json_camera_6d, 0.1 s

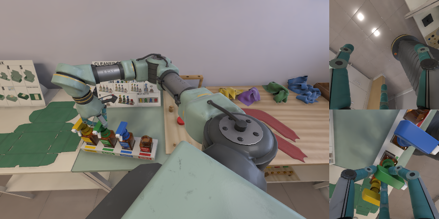R -278 57 569, 1 64 77, -16 76 -63, 28, tips 0 -28 146, 17 10 146, -17 10 146. L -484 389 60, 0 68 74, 14 -73 67, 142, tips 0 82 147, 71 -41 147, -71 -41 147. Base. Head -52 47. Camera 657, 0 -68 -74
{"right": {"position": [-0.278, 0.057, 0.569], "rotation": [0.987, 0.122, -0.107, -0.162, 0.762, -0.627], "gripper": 0.028, "thumb": [0.000, -0.028, 0.146], "index": [0.017, 0.010, 0.146], "middle": [-0.017, 0.010, 0.146]}, "left": {"position": [-0.484, 0.389, 0.060], "rotation": [-0.990, -0.100, 0.094, 0.138, -0.729, 0.671], "gripper": 0.142, "thumb": [0.000, 0.082, 0.147], "index": [0.071, -0.041, 0.147], "middle": [-0.071, -0.041, 0.147]}, "base": [0.000, 0.000, 0.000], "head": [-0.909, 0.826]}

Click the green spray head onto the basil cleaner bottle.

{"right": {"position": [-0.279, 0.056, 0.568], "rotation": [0.987, 0.120, -0.109, -0.162, 0.762, -0.627], "gripper": 0.013, "thumb": [0.000, -0.012, 0.140], "index": [-0.008, 0.002, 0.132], "middle": [0.009, 0.000, 0.131]}, "left": {"position": [-0.485, 0.389, 0.060], "rotation": [-0.990, -0.100, 0.094, 0.138, -0.728, 0.671], "gripper": 0.142, "thumb": [0.000, 0.082, 0.147], "index": [0.071, -0.041, 0.147], "middle": [-0.071, -0.041, 0.147]}, "base": [0.000, 0.000, 0.000], "head": [-0.907, 0.826]}
